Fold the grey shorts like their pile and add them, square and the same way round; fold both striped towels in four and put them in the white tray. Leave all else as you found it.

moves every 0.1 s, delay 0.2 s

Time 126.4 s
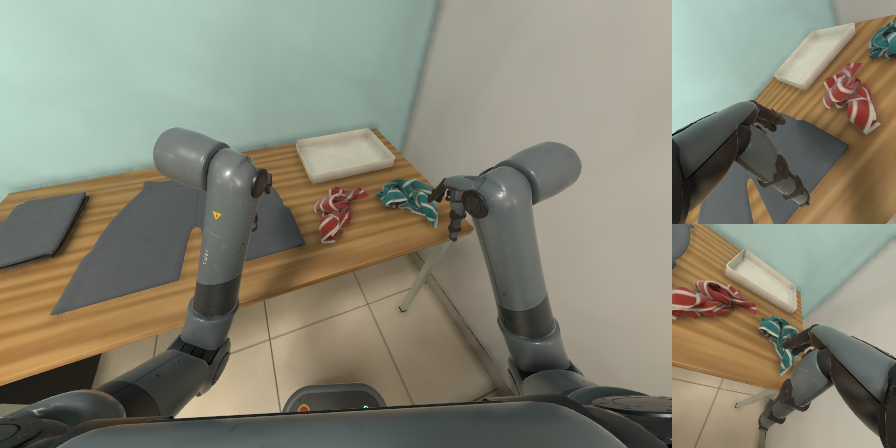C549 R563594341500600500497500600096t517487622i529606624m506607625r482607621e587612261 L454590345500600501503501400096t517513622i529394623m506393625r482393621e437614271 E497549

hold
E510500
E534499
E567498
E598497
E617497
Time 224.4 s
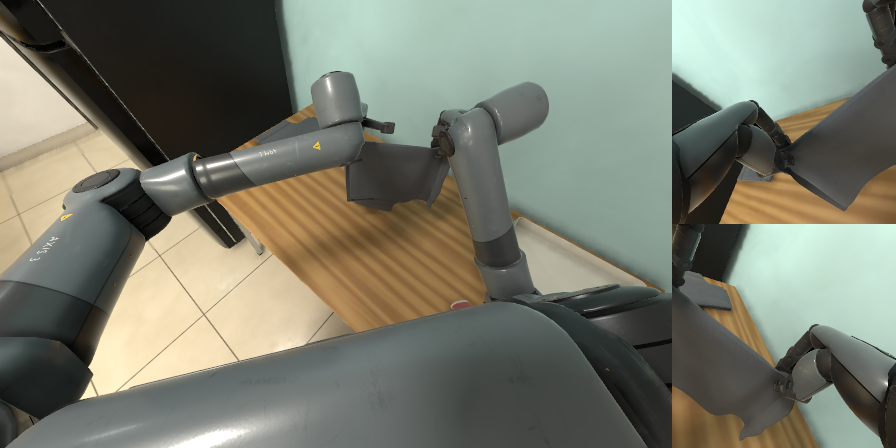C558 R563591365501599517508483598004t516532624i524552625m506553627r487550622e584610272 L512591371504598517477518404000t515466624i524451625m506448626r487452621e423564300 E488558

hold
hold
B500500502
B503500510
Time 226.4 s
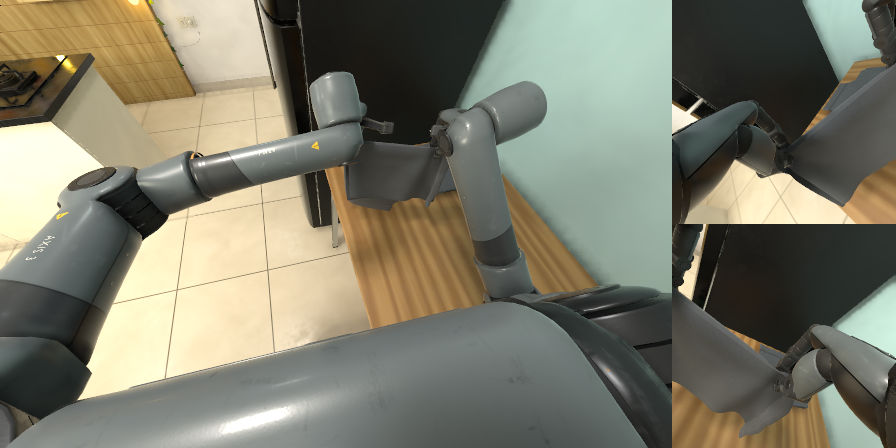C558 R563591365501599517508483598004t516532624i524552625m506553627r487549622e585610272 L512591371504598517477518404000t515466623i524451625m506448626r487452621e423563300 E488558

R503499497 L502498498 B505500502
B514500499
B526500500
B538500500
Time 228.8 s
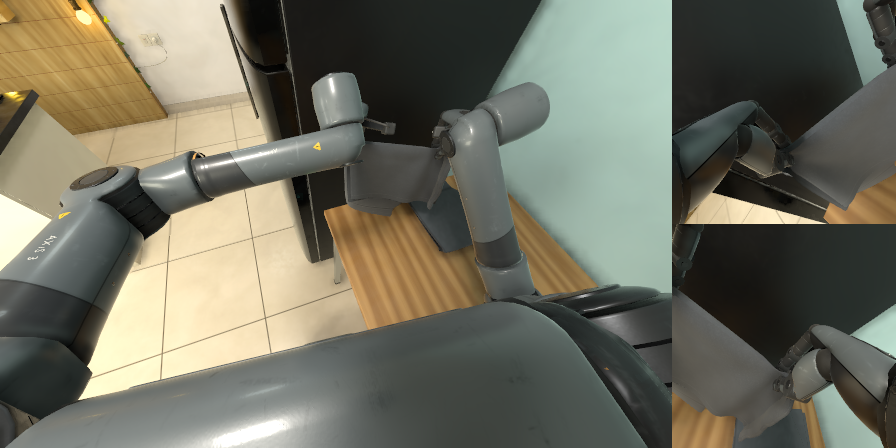C558 R564591365501599517508483598004t516532624i524552625m506553627r487549622e584610273 L513591371504598517477518404000t515466623i524451625m506448626r487452621e422563298 E488558

L500500500 B521499428
R501499500 B522499423
B523498420
B524498418
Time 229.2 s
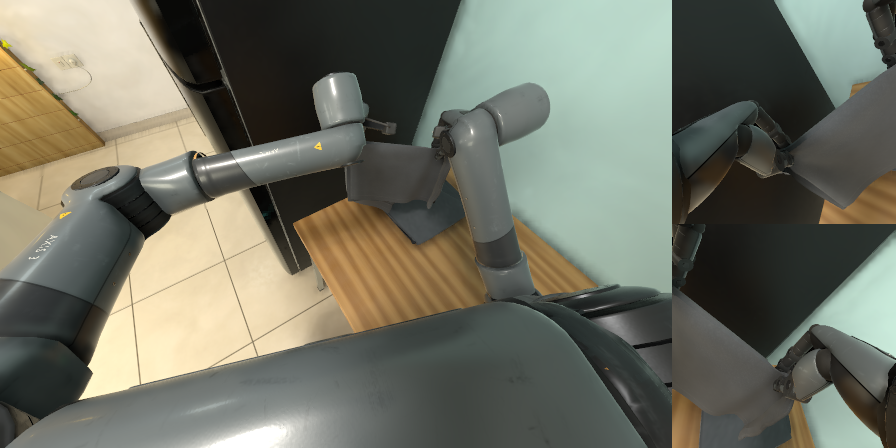C558 R564591365501599517508483598004t515532624i524551625m506553627r487549622e585610271 L513591371504598517477518404000t515466623i524451625m506448626r487452621e424563300 E488558

L501499499 B524498417
Ri498473486 B523498419
B524498419
B523498421
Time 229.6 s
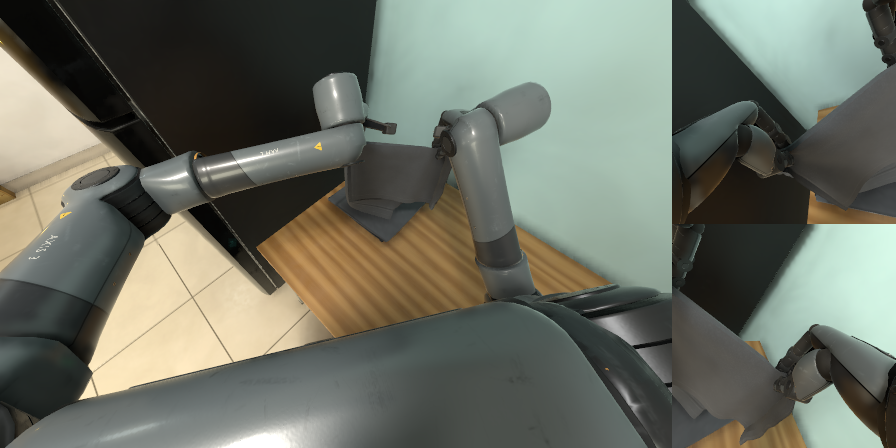C558 R564591365501599517508483598004t514532623i524551625m506553627r487550622e583610273 L513591371504598517477518404000t515466624i524451625m506448626r487452621e421563296 E488558

B522498425
B521498430
B519498436
B517499440
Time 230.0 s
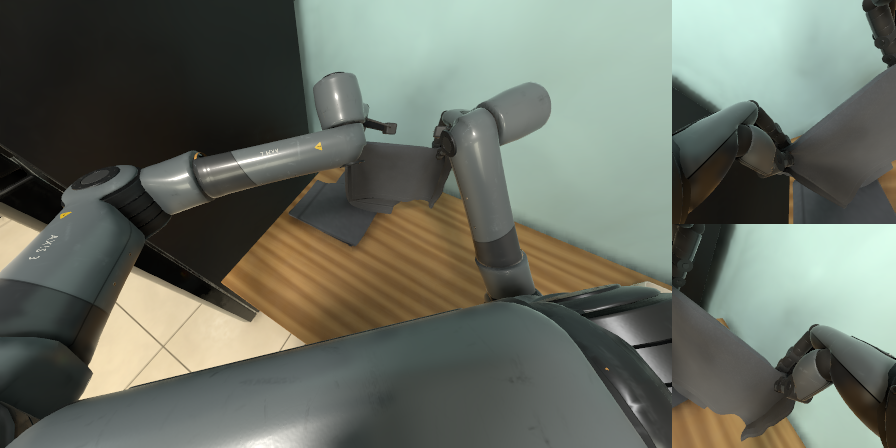C558 R564591365501599517508483598004t513532623i524551625m506553627r487550622e583610272 L513591371504598517477518404000t515466624i524451625m506448626r487452621e422563297 E488558

Rm500482490 B516499447
R499499499r501492496 L498499499 B514499454
B511499462
B509499470
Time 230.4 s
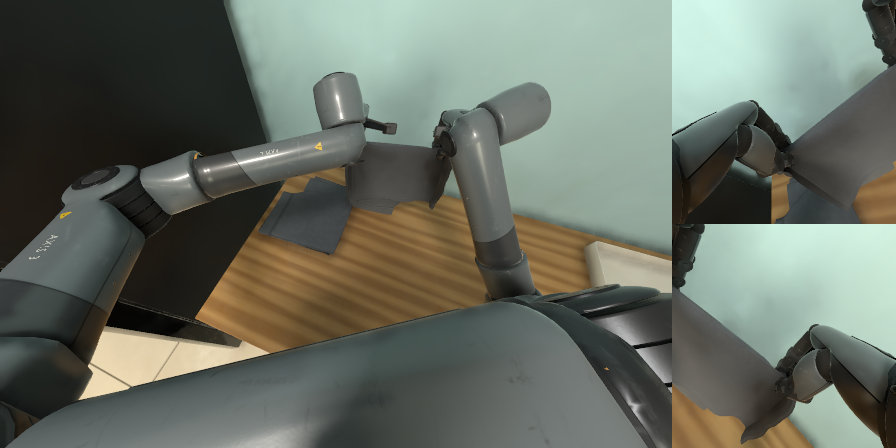C558 R564591365501599517508483598003t513532623i524550625m506553627r487550622e584610272 L513591371504598517477518404000t515466623i524451625m506448626r487452621e422563298 E488558

B507499478
B504499486
R498499499 L497499499
hold
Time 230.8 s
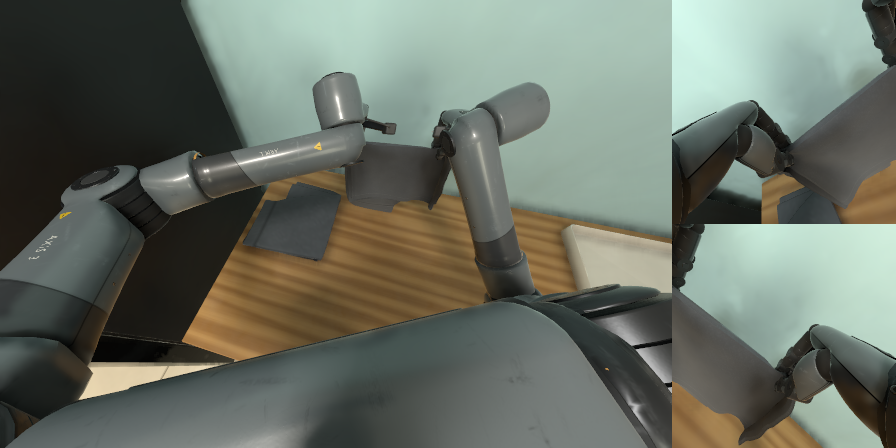C558 R563591365501599517508483598004t513532623i524550625m506553627r487548621e584610271 L513591371504598517477518404000t515466623i524451625m506448626r487452621e423563300 E488558

hold
hold
hold
hold
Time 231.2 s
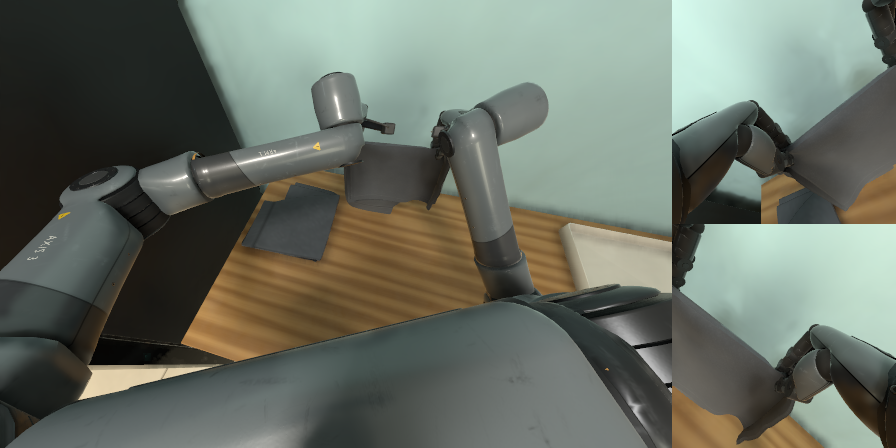C558 R563591365501599517508483598004t513532623i524550625m506553627r487548621e585610272 L512591371504598517477518404000t515466623i524451625m506448626r487452621e423563300 E488558

B500500500
hold
hold
E504499
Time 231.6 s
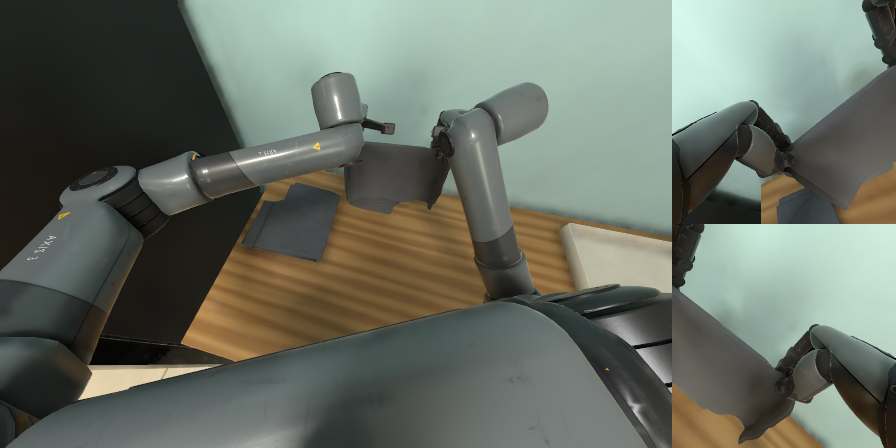C558 R563591365501599517508483598004t513532623i524550625m506553627r487548621e584610272 L512591371504598517477518404000t515466623i524451625m506448626r487452621e423563300 E488558

E522494
E546488
E562484
E557486
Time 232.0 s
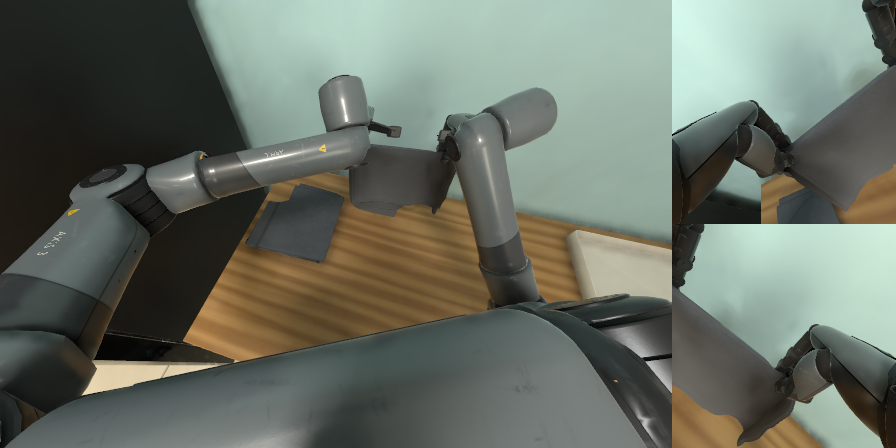C557 R569592361502599517513483598004t513532623i524550625m506553627r487548621e586610267 L519591370505598517473518405000t515466623i524451625m506448626r487452621e426563304 E491557

hold
hold
hold
hold
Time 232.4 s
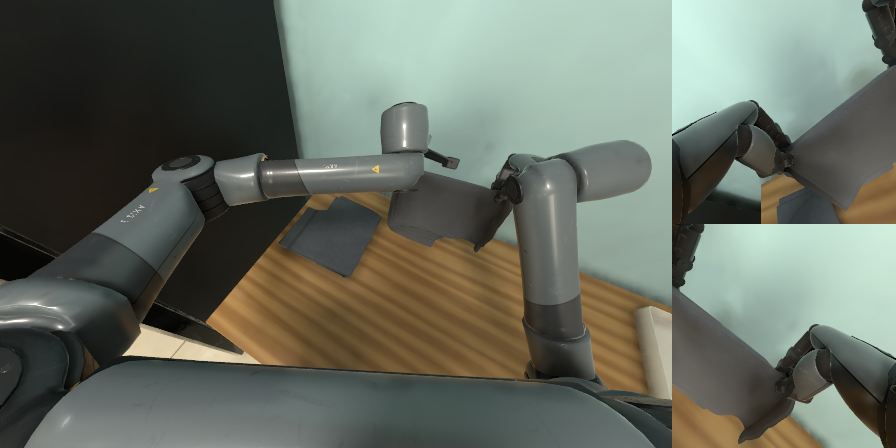C554 R596592342506599516534483592004t513532623i524550625m506553627r487548621e591611246 L549592361509598515452518414000t515466623i524450625m506448626r487452621e444564317 E504554

hold
hold
hold
hold
hold
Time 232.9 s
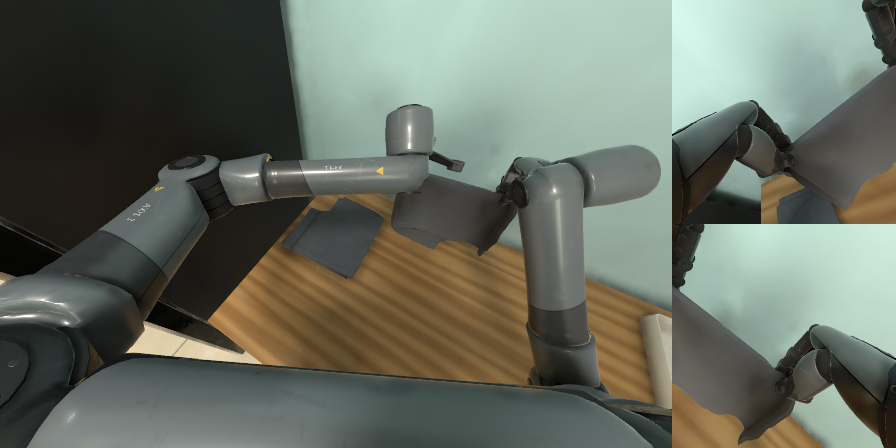C554 R596592341506599516535483592004t513532623i524550625m506553627r487548621e591611246 L549592361509598515452518414000t515466623i524450625m506448626r487452621e444564317 E504554

hold
hold
hold
hold
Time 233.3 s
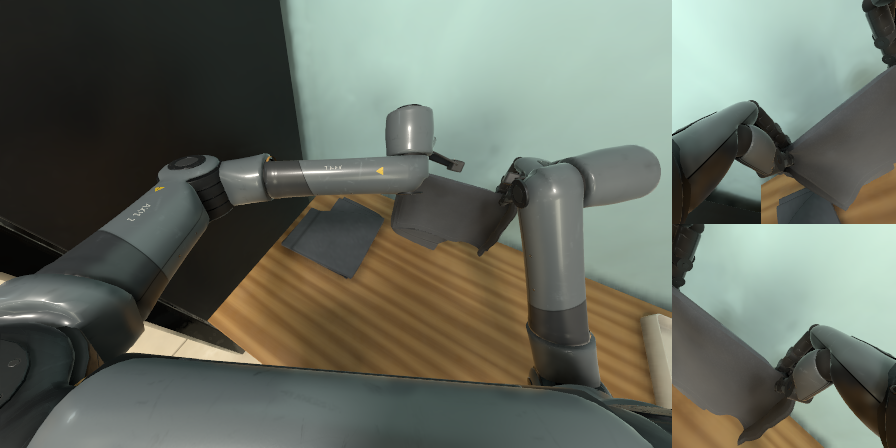C554 R596592341506599516535483592004t513532623i524550625m506553627r487548621e591611246 L549592361509598515452518414000t515466623i524450625m506448626r487452621e444564317 E504554

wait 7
R498499501500499500500 L498499499
R496498502t510543479 L496498499500499500500
R493498503501498500500 L493498500500498500500
R491497505501496500500 L491498499501497500500
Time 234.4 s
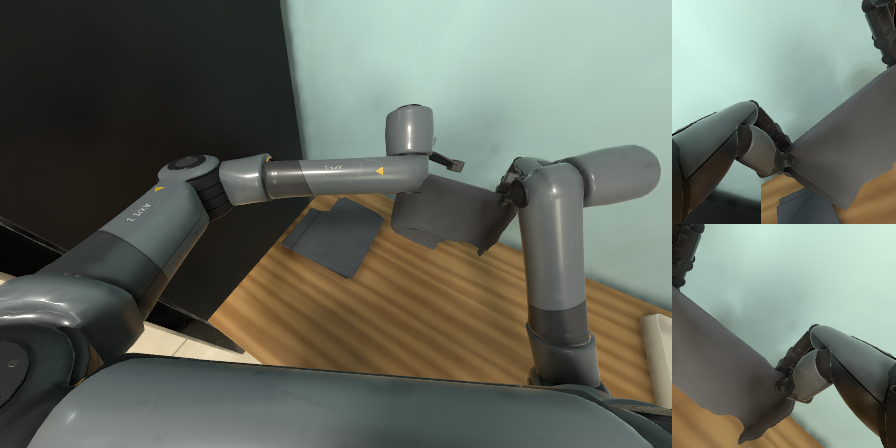C554 R596592341506599516534483592004t512532623i524550625m506553627r487548621e591611247 L549592361509598515452518414000t515466623i524450625m506448626r487452621e443564317 E504554

R487496508501495500500 L487497499501496500500
R484496510502494500500 L484496499501496500500
R481496512502493500500 L482496498501495499500
R479495513502493499500 L480496498502494500500
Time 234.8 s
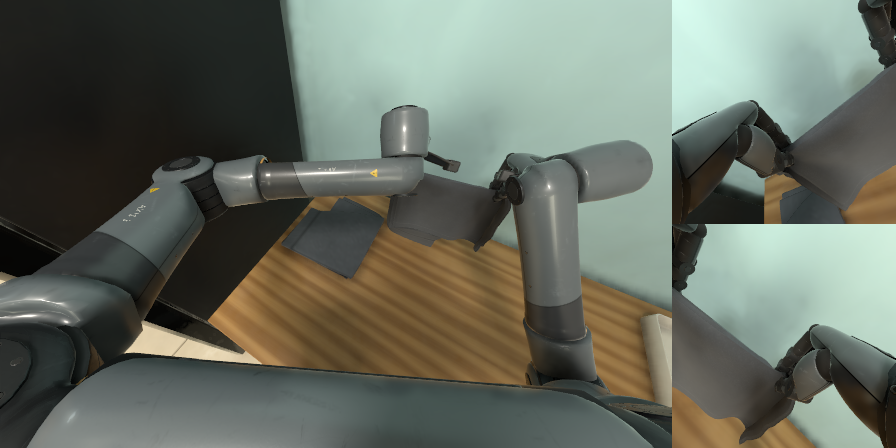C554 R592591344505598517530482594004t513532623i524550625m506553627r487548621e591611248 L545592361508598517456518412000t515466623i524451625m506448626r487452621e441565317 E504554

R476494514502492499500 L477495498502493500500
R475494515502491500500 L476495498502492500500
R473494517503490500500 L474495498502492500500e483499497
R471495517503489500500 L473495498502492500500e482497497
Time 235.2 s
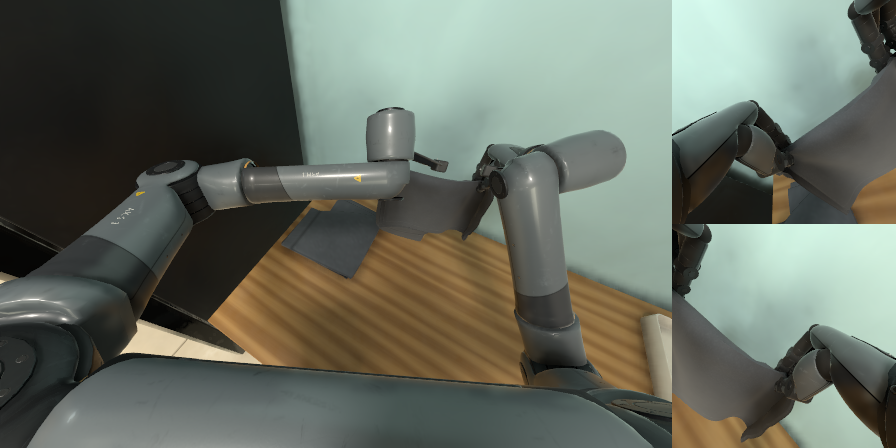C554 R582589351504598521517479596004t513532624i524550625m506553627r487548621e590610255 L535590360507598520466522409000t515466623i524451625m506448626r487452621e433566316 E504554

R470496517503489500500 L472496498502491499500
R470496518503489500500 L472496498501491499500
R469497517504489500500 L472497499502491500500
R469499517504490500500 L472498499502491500500
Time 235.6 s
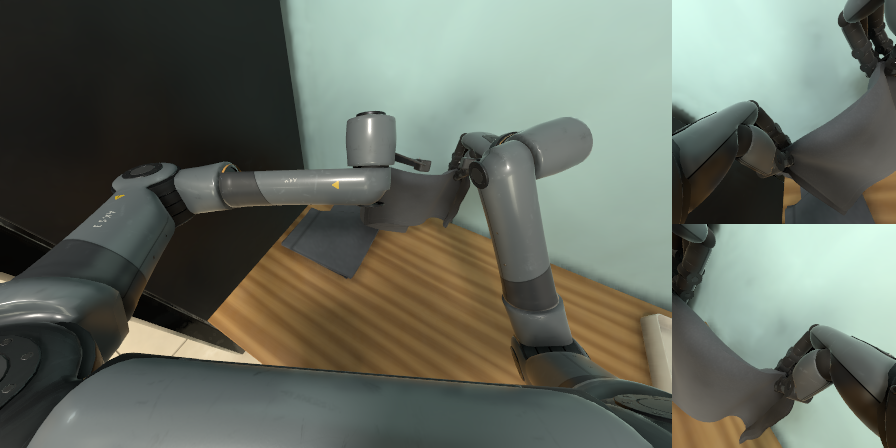C554 R569587359500597525501475597004t513532624i524550625m506553627r487548621e588608262 L523588360506597524479525406000t515466623i524451625m506448626r487452621e425567314 E504554

R469499517503491501500 L472498498502491500500
R469499517503491501500 L472499498502490501500e485499494
R469499517503491501500 L473500498503490501500e485499494
R469499516503491501500 L473500498503490501500e486500494
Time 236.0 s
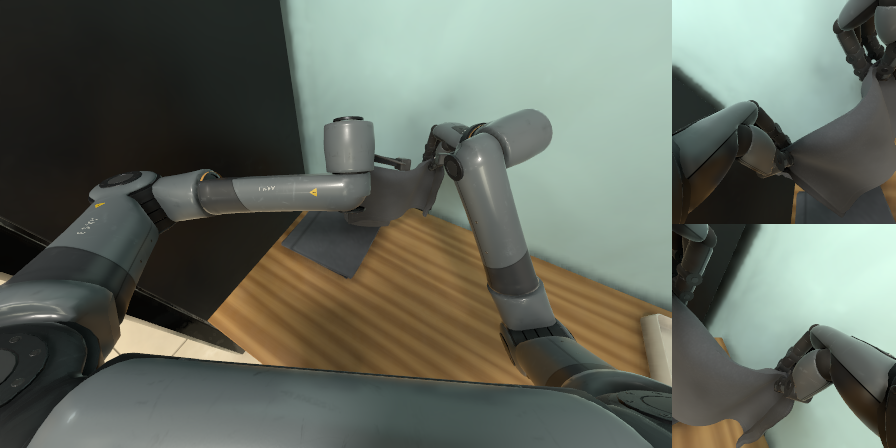C554 R555587367496596529487471595004t514532624i524550625m506553627r487547621e585607268 L510587360502596528492528404000t515466623i524451625m506448626r487452621e417567311 E504554

R468499516503491502500 L473500497502490501500e486501493
R468499516503491502500 L473499497503490501500e487500493
R468500516503491501500 L473499497503490501500
R468500515503491501500 L473500498503491501500
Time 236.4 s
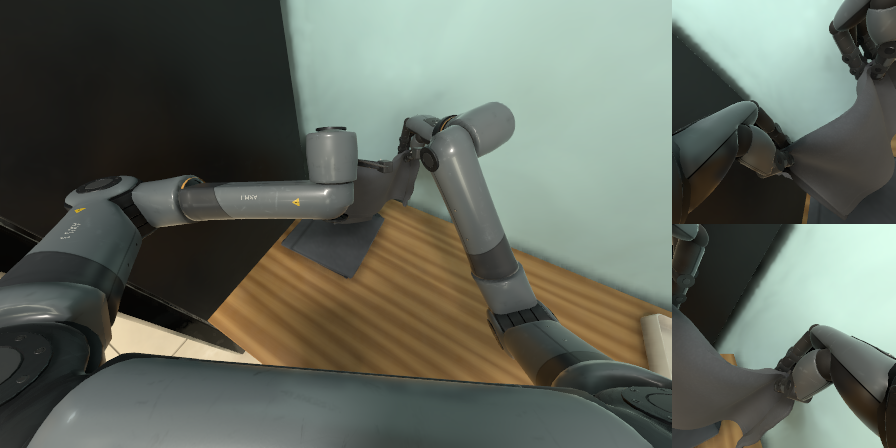C554 R541587375490594532475467591003t514532624i524550625m506553627r487547621e580605275 L498587359497595532506532405000t515466623i524451625m506448626r487452621e411568307 E504554

R469499515504491501500 L473500498503491501500
R468499515503491501500 L474500498502490501500
R468499515503491501500 L475499498503490501500
R469499516503491501500 L475500499503490501500e488497493
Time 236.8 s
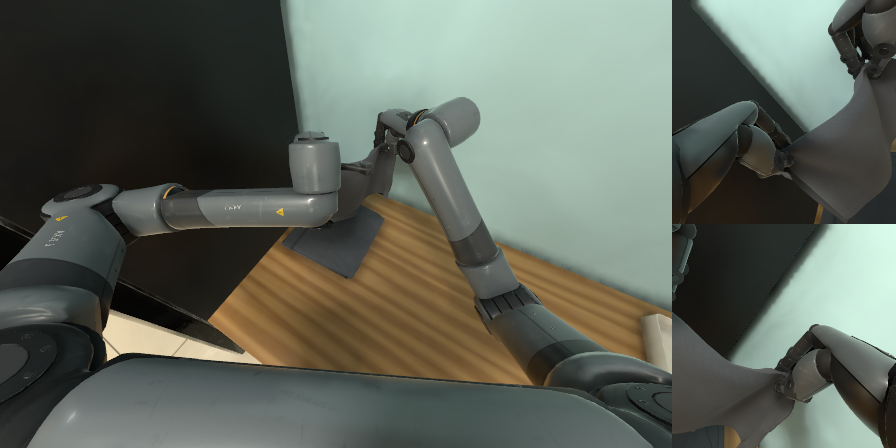C554 R528587382485593534464463586003t514532624i524550625m506553627r487547621e577603279 L487587358492593535518536408000t515466623i524451625m506448626r487452621e407568304 E504554

R469500516503491501500 L476500500503490501500
R469499515503491502500 L476500501503490501500
R469500515504492502500 L477500502503491501500
R470501515504493503500 L479500503503491502500
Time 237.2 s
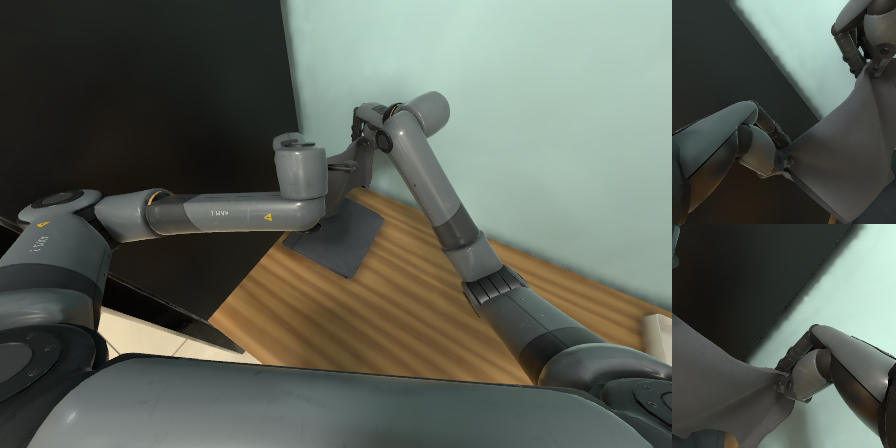C554 R512587390479591535452459578003t514532624i524550625m506553627r487547621e570598288 L474587358485591538533541415000t515466623i524451625m506448626r487452621e401568301 E504554

R471502514503493503500 L480501503503491502500
R472503514503494502500 L481502503503492502500
R474503513503494502500e494487512 L482503503503492502500e496498497
R475503512503494503500e498486512 L483504503503492503500e497497498
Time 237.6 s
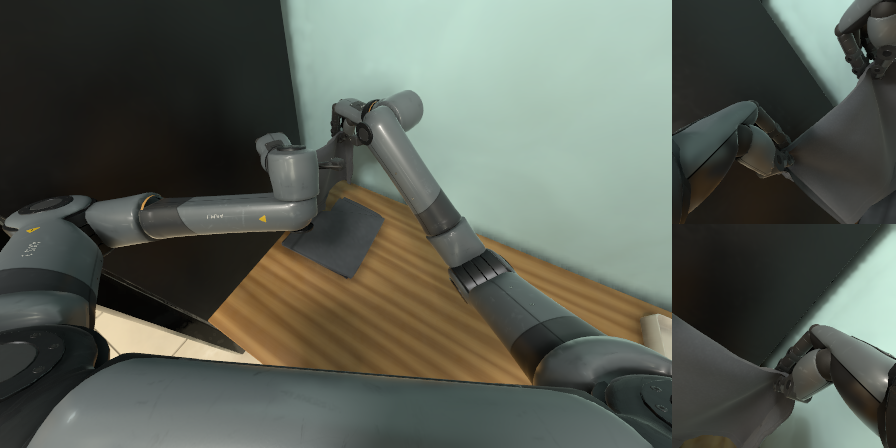C554 R499588397472589536445454570003t515532624i524550625m506553627r487546620e564594293 L465588360478589540543545422000t514466623i524451625m506448626r487452621e399568298 E504554

R477503511503495503500e494488510 L486504504503493502500e497495500
R479504510502495502500e493487510 L487503504503494502500e496483503
R480504509502495502500e496485511 L488503503502494502500e496474505
R483503509502496502500e495487509 L489503502502494501500e498474505
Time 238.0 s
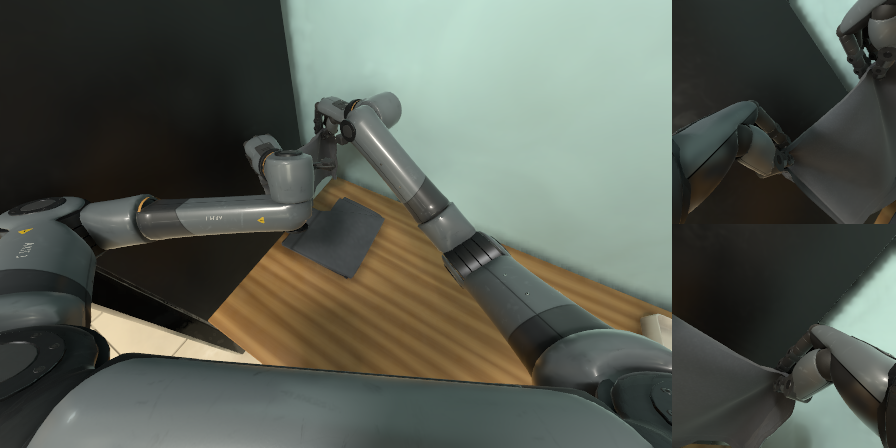C554 R489589402466587537442450564003t515532624i524550625m506553627r488546620e562590297 L458589362472587541549549428000t514466623i524451625m506448626r487452621e398567298 E504554

R486502508502497501500e495487508 L491503502502495501500e499479504
R487502506502497501500e498487508 L492502502501496501500e500482503
R490502504501497501500e498490506 L494501502501497501500e500487502
R492501503501498501500e495494504 L495501502501498501500e500491501
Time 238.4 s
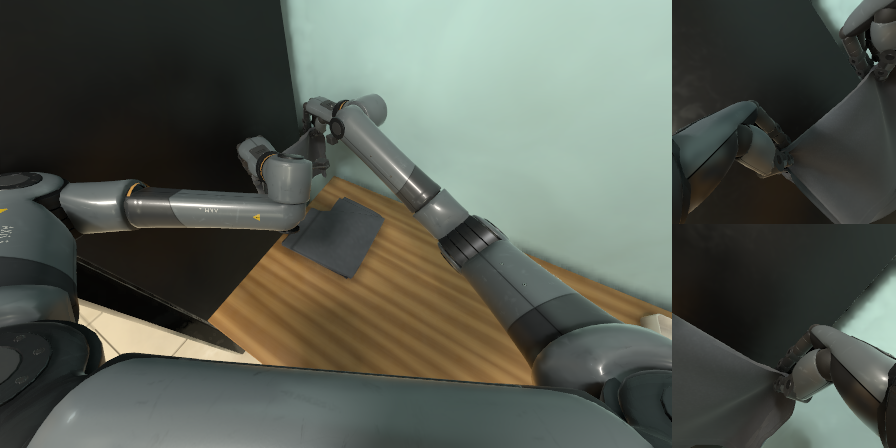C554 R480591407462585537439447559003t515532624i524550625m506553627r488546620e559582302 L452591363466585541554553435000t514466623i524451625m506448626r487452621e397555300 E504554

R495500502 L497500501e500492501
R497500501501499500500 L498500500500499500500e501497501
Le501498501
hold
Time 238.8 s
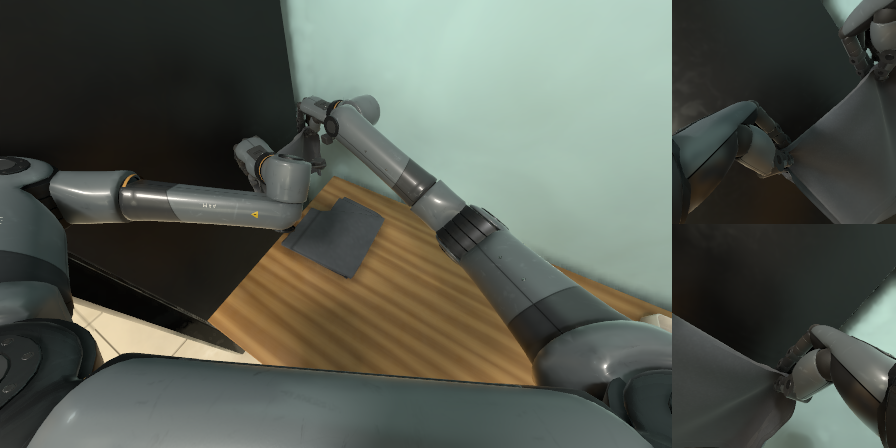C554 R476592408460584537438446557003t515532624i524550625m506553627r488546620e558580303 L450592364464584541555554437000t514466623i524451625m506448626r487452621e397552301 E504554

hold
hold
hold
hold
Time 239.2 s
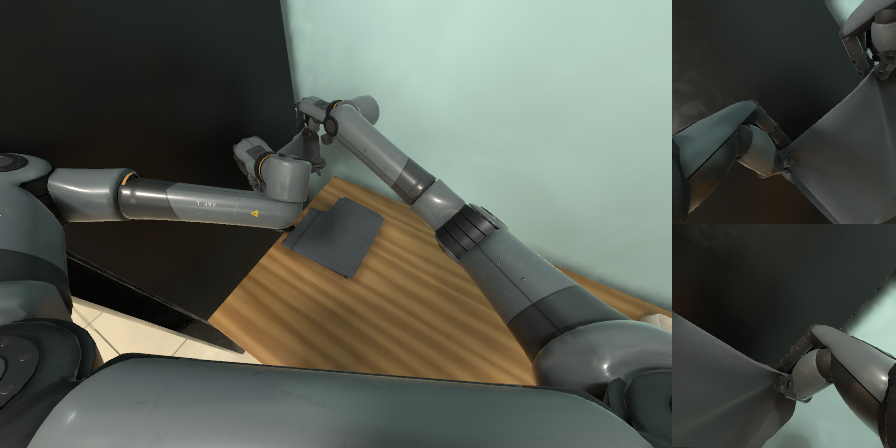C554 R476592408460584537438446556003t515532624i524550625m506553627r488546620e557580303 L450592364464584540556554437000t514466623i524451625m506448626r487452621e397551301 E504554

L501499498
hold
hold
hold
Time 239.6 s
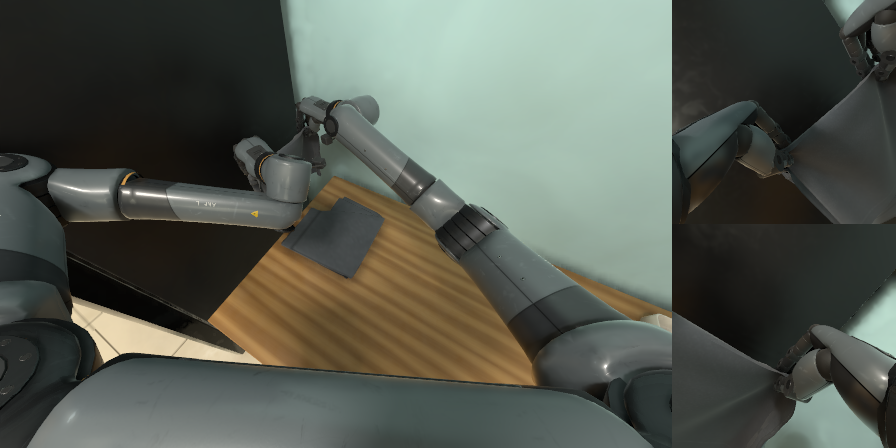C554 R476592408460584537438446556003t515532624i524550625m506553627r488546620e558580303 L450592364464584540556554437000t514466623i524451625m506448626r487452621e397551301 E504554

hold
hold
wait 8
R502501498 L502501499e504492504
R504503497500499500500 L505503497500499500500e507484507
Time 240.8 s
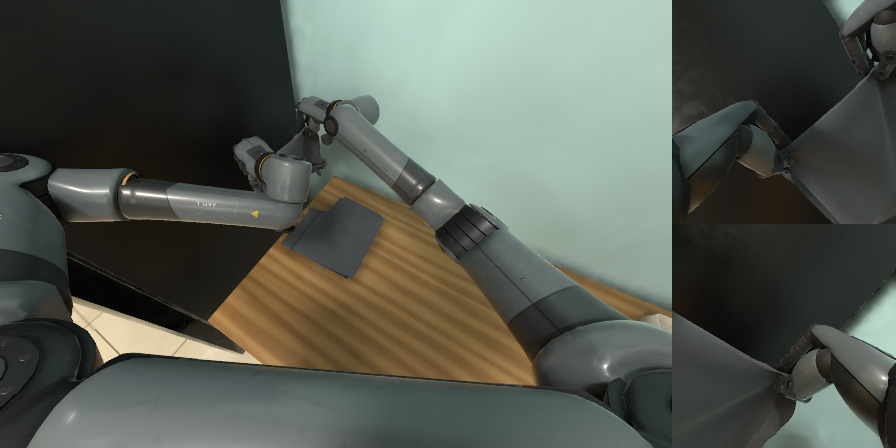C554 R476592408460584537438446556003t515532624i524550625m506553627r488546620e558580303 L450592364464584540556554437000t514466623i524451625m506448626r487452621e397551301 E504554

R508506496499498500500 L509505495500499499500
R512509495499498499500 L512508494499498499500
R514511494499498499500 L513511494499498499500
R514512493500498500500 L514512494500498499500
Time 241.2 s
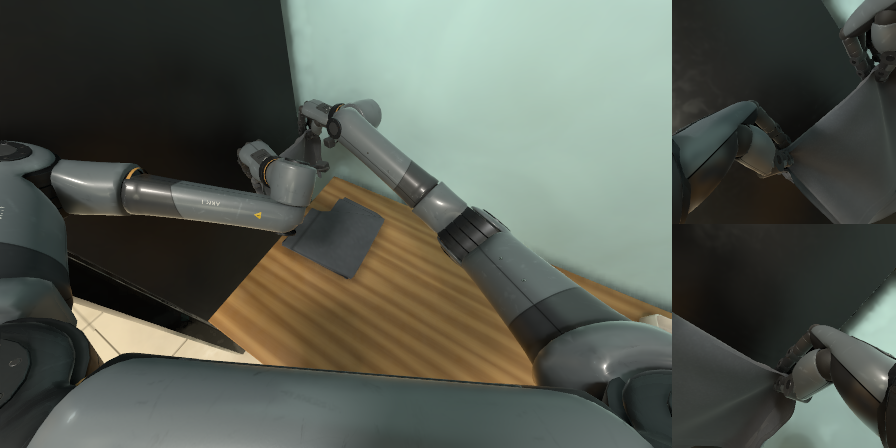C554 R478594407460584536437446556003t515532624i524550625m506553627r488546620e559581303 L452594363464584540557554438000t514466623i524451625m506448626r487452621e399549303 E504554

R514514494500498500500 L514513494499498500500e526470516
R513514494499498499500 L513513494499498500500e526476514
R513515495499498499500 L513514495e522491511
R513515495 L513516495499498499500e520501510
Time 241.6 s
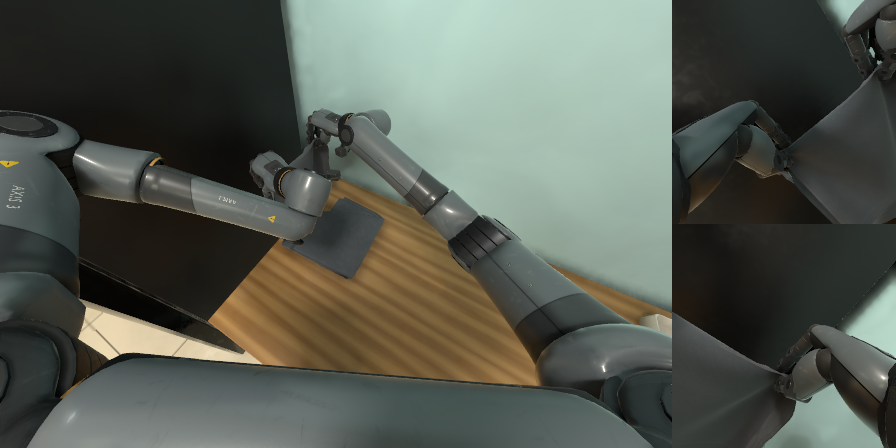C554 R485600405459585534435447554003t515532624i524550625m506553627r488546620e566585300 L459600360463585538559553439000t514466623i524451625m506448626r487452621e411538311 E504554

R513515495500498499500 L513516495e518503509
R513515496 L514515495499499499500e518503508
R514515496499498500500 L515514495e517505507
R514514495499498500500 L515514495499499499500e519504507
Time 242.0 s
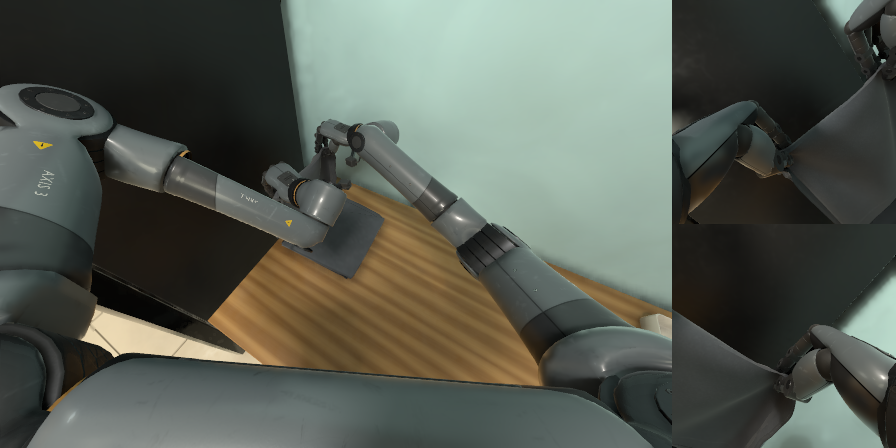C554 R490607403460586532433448553003t515532624i524550625m506552627r488546620e570587297 L465607358463585536561552440000t514466623i524451625m506448626r487452621e420539315 E504554

R515514495 L514514495e518506506
R514513495500499499500 L514514495e517507505
R513513495499498499500e507504495 L513514495e516508505
R512510497e505500496 L512510496500499499500e514506504
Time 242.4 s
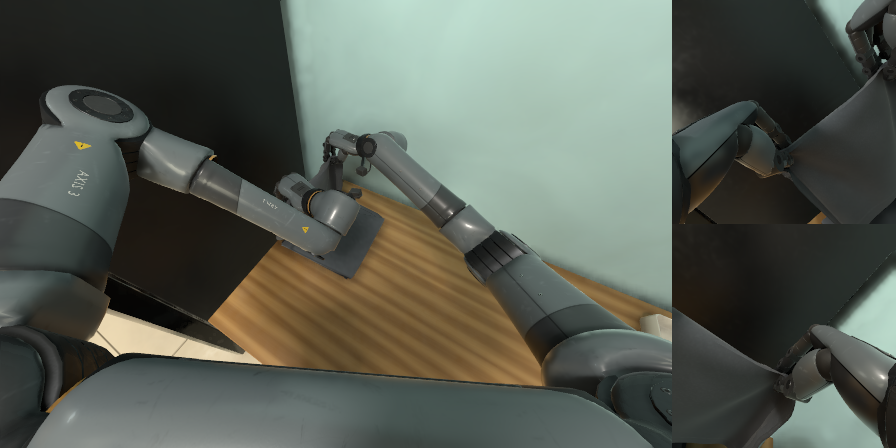C554 R497614401460586531432449552003t515532624i524550625m506552627r488546620e574590295 L471614356463586535562551440000t514466623i524451625m506448626r487452621e427542318 E504554

R509507498 L509507497e510503503
R505507497500499499500 L505506498499500500500
R502502499 L502502499
hold
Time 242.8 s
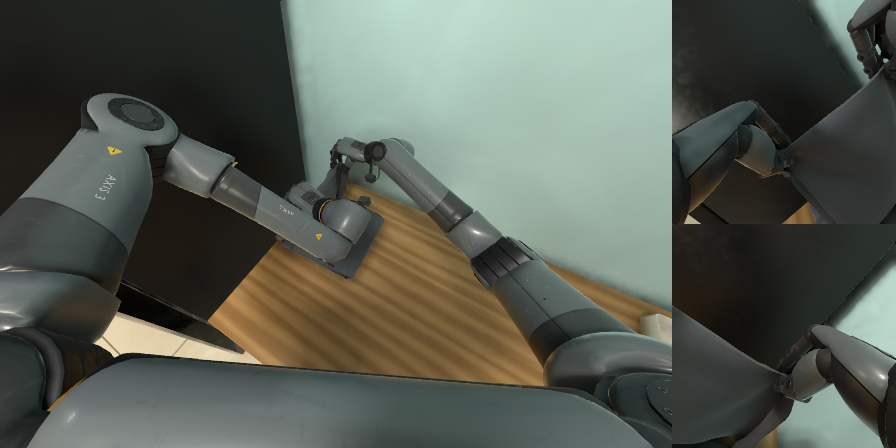C554 R501619399460587530430450551003t515532624i524550625m506552627r488546620e575590293 L475619355463586534563550441000t514466623i524451625m506448626r487452621e432544319 E504554

hold
hold
hold
hold
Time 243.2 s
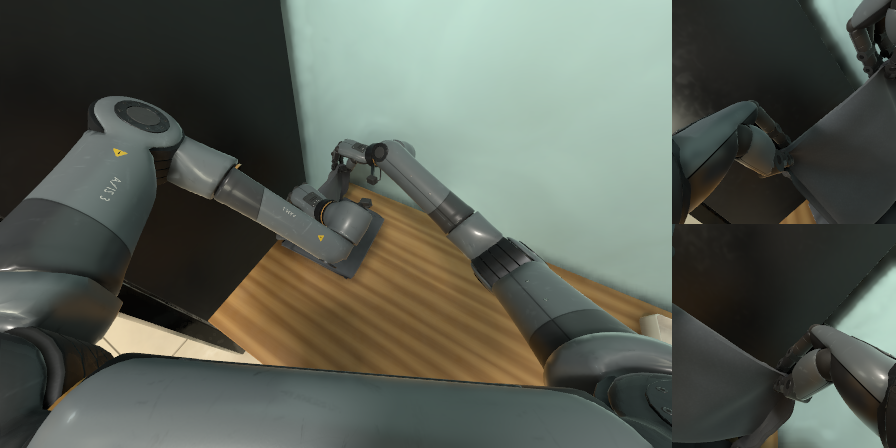C554 R502619399460587529430450551003t515532624i524550625m506552627r488546620e575590293 L476619354463587534563550441000t514466623i524451625m506448626r487452621e432544319 E504554

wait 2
R501500498 L501500498
R502500495 L503501495e506497500
R505501491 L505502491e509494502
R507503488 L507502488500499500500
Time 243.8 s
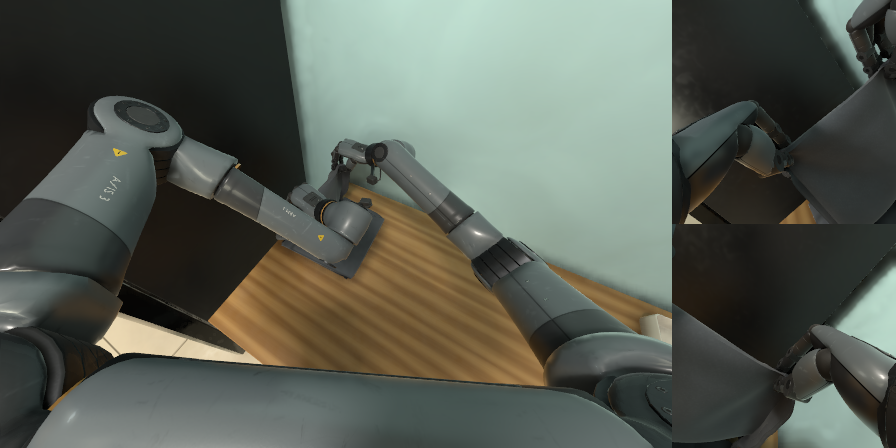C554 R502619398460587530430450551003t515532624i524550625m506552627r488546620e576591292 L476619354463587534563550441000t514466623i524451625m506448626r487452621e434544319 E504554

R509505487500499500500 L509504486e516494502
R509506486 L510507485500499500500e522493502
R511506487500499501500 L511506487e521498501
R512507488 L512507488500499500500e519500501
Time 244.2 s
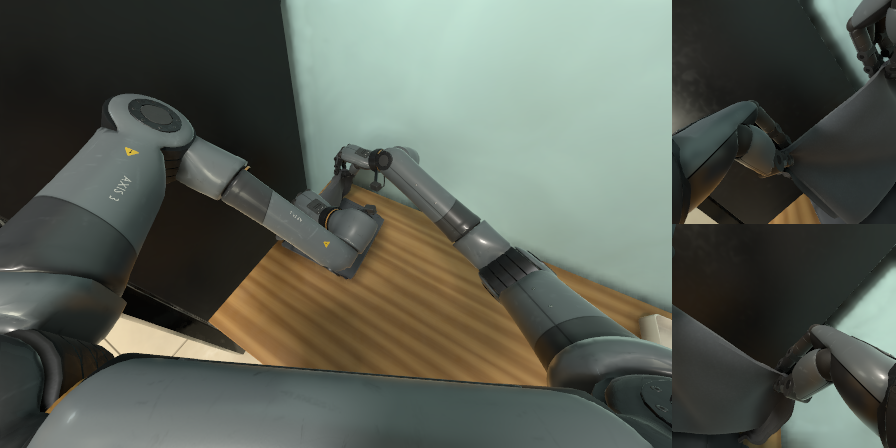C554 R504621394460587529429450551003t515532624i524551625m506552627r488546620e580593289 L479621350463587534564550441000t514466623i524451625m506448626r487452621e438542320 E504554

R512510489500499500500 L512510489e518503501
R512511491 L512511490e517507500
R512513492 L512513491e517509500
R512515492500500501500 L512514492e519511500
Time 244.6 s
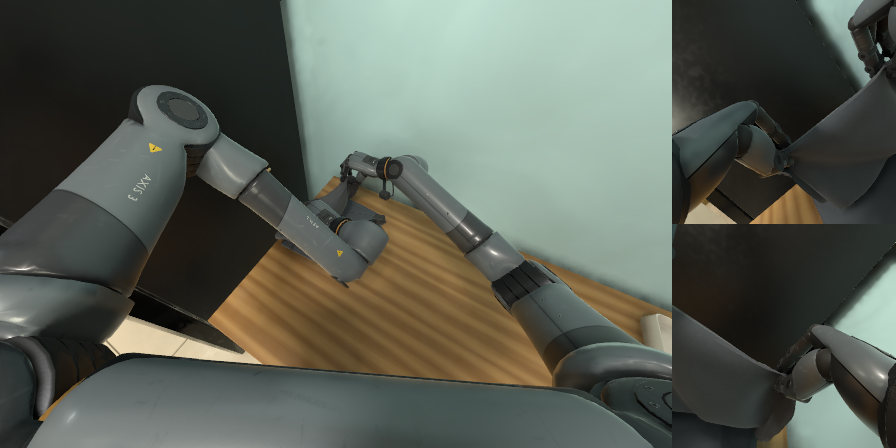C554 R509624389459586529429450550003t515532624i524551625m506552627r488546620e584596284 L483624344463586534564550442000t514466623i524451625m506448626r487452621e446542320 E504554

R512515492 L512514492e519511499
R511515492 L512515491501500501500
R512514493 L512514492
R512514492501500501500 L512515492
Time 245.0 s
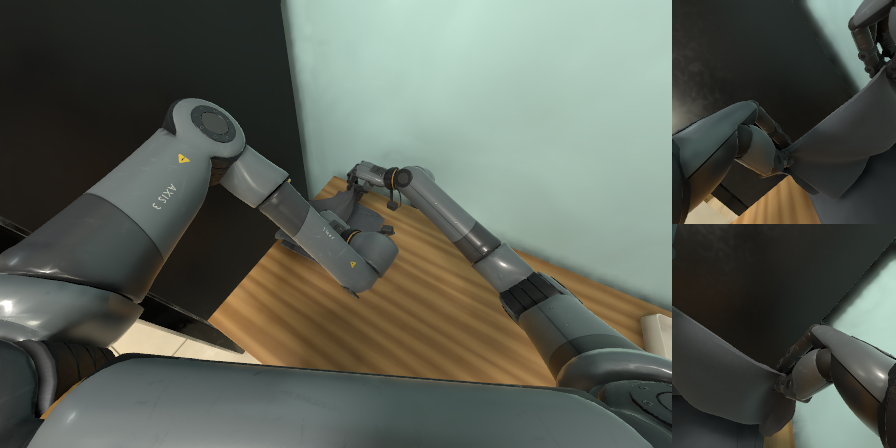C554 R515631385458586529430449550003t515532624i524551625m506552627r488546620e588598278 L489630340462586534564551442000t514466623i524451625m506448626r487452621e456547319 E504554

R512515492 L512515492e515510496
R512514493 L512514493
R513513493 L513513494
R513514493 L513513494500501501500
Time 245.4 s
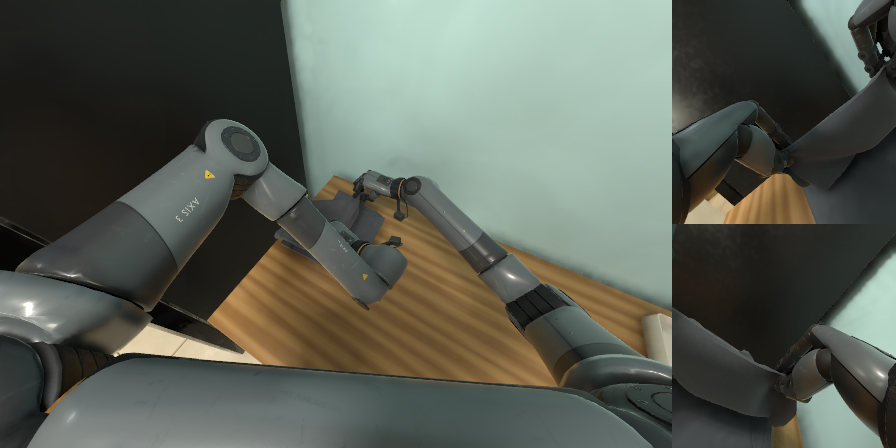C554 R521637382458585530430448549003t515532624i524551625m506552627r488546620e590600274 L495637337462586534564552443000t514466623i524451625m506448626r487452621e463553317 E504554

R512513494500499501500 L513513494
R512512494 L513513493
R511511495501500500500 L511511494
R509509495 L509508495501500500500e511507494
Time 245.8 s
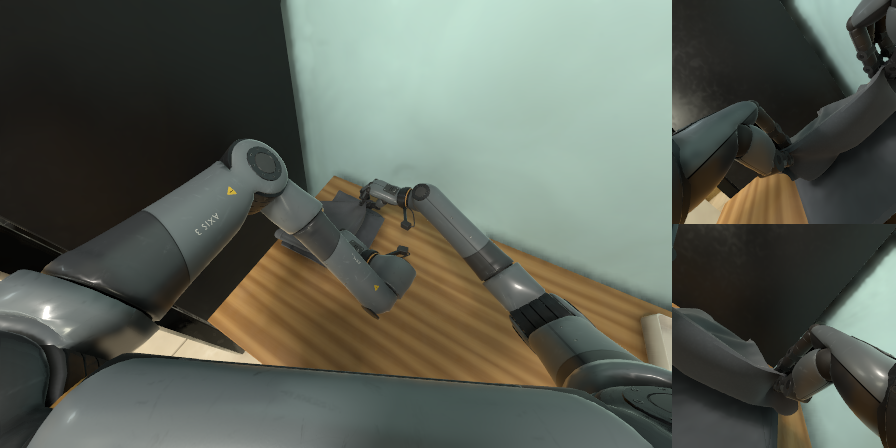C554 R526643379457585530430447549003t515532624i524551625m506552627r488546620e591602271 L501644335461585535563552442000t514466623i524451625m506448626r487452621e469560315 E504554

R506506496500500500500 L506506496e509504495
R504504498 L504503497
L502501498
hold
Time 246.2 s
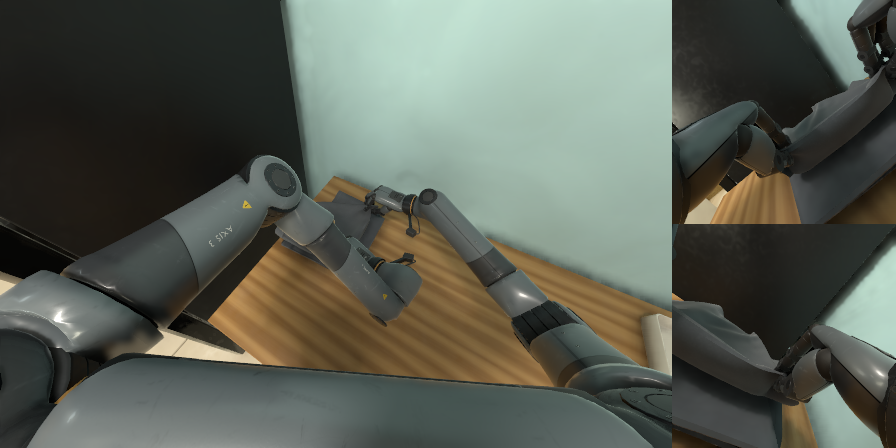C554 R530647377457585531431447549003t515532624i524551625m506552627r488546620e591603269 L504648333460585535563553443000t514466623i524450625m506448626r487452621e472563313 E504554

hold
hold
R502501499 L502501499
R504503498 L504503497
R506505496 L506505496500501499500
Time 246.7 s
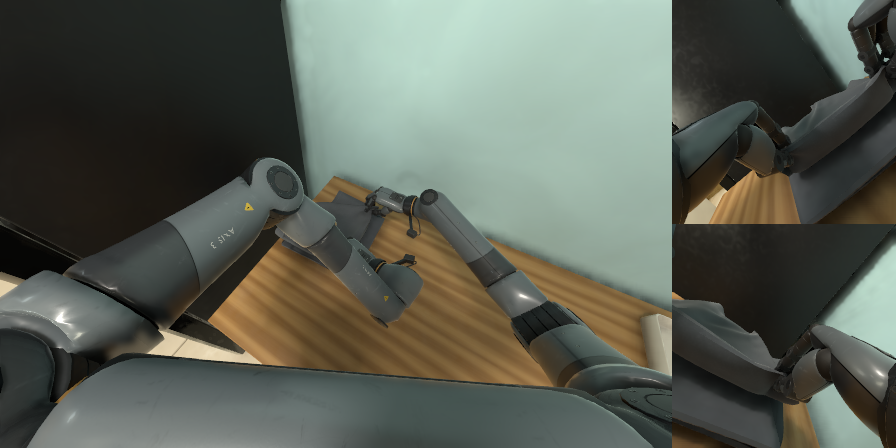C554 R530648377457585531431447549003t515532624i524551625m506552627r488546620e591603269 L504648333461585535563553443000t514466623i524450625m506448626r487452621e473563312 E504554

R507507495501500501500 L507507495
R508508495 L508507494500501500500
R508508495 L508507494500501500500
R508508495500500501500 L508508495500502500500e503511495
